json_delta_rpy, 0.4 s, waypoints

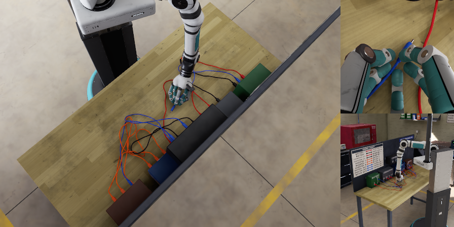R 464 218 24, 56 -47 -68, -78 -58 -23, 20, tips 0 -18 147, 17 -5 146, 10 14 146, -11 15 146, -17 -6 147. Base. Camera 894 -44 1351, -27 15 -95, 37 93 4

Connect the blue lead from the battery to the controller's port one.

{"arm": {"position": {"x": 1.0, "y": -1.1, "z": 7.4}, "grip": 0.26, "thumb": {"thumb_x": 0.0, "thumb_y": -10.1, "thumb_z": 0.0}, "index": {"index_x": 10.1, "index_y": -3.5, "index_z": 1.0}, "middle": {"middle_x": 6.0, "middle_y": 8.0, "middle_z": 1.0}, "ring": {"ring_x": -7.6, "ring_y": 10.3, "ring_z": 0.8}, "little": {"little_x": -11.1, "little_y": -3.2, "little_z": 0.3}}, "base": {"forward": 0.1, "left": 0.1, "turn_left": 0.0}}
